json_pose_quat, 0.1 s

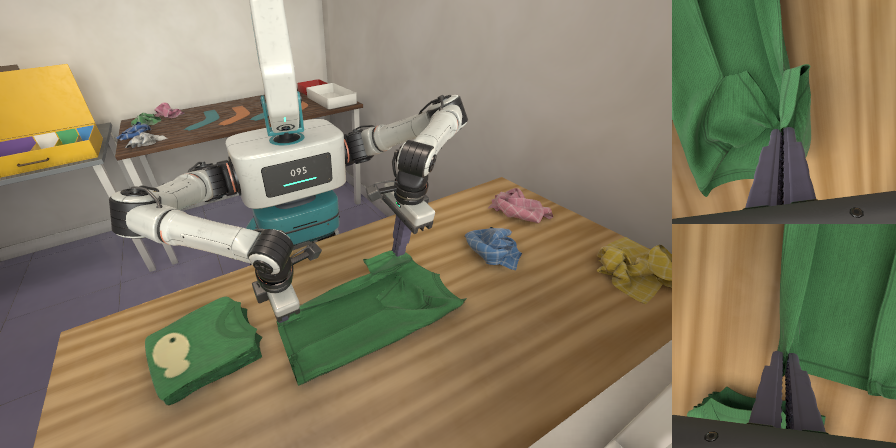R 450 -167 844, -28 0 -96, 96 4 -28, 5. L 447 147 915, -13 0 -99, -99 -2 13, 2. Base. Camera 964 -215 1450, -76 29 -59, 40 91 -6
{"right": {"position": [0.450, -0.167, 0.844], "rotation": [0.102, -0.686, -0.714, 0.101], "gripper": 0.005}, "left": {"position": [0.447, 0.147, 0.915], "rotation": [0.048, 0.712, -0.699, -0.046], "gripper": 0.002}, "base": [0.000, 0.000, 0.000]}

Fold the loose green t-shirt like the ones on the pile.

{"right": {"position": [0.456, -0.167, 0.845], "rotation": [0.115, -0.682, -0.713, 0.116], "gripper": 0.007}, "left": {"position": [0.474, 0.148, 0.911], "rotation": [0.054, 0.710, -0.700, -0.054], "gripper": 0.000}}
